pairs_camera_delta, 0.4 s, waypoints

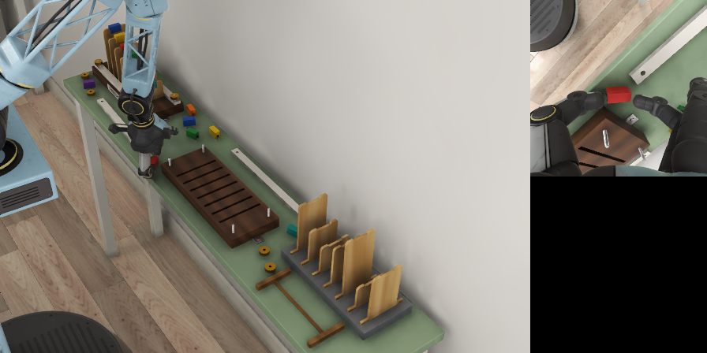R -312 -42 2044, 4 59 81, 17 -80 57, 42, tips 0 -33 158, 30 114 166, 0 32 160, -30 114 166. Base. Camera 1284, 0 -77 -63

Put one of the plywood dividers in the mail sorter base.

position x=+5 y=-12 z=-17 grip=+17 thumb thumb_x=+0 thumb_y=-11 thumb_z=+11 index index_x=+0 index_y=+9 index_z=-8 middle middle_x=+0 middle_y=+9 middle_z=+11 ring ring_x=+0 ring_y=+9 ring_z=-8 | base forward=+0 left=+0 turn_left=+0.0
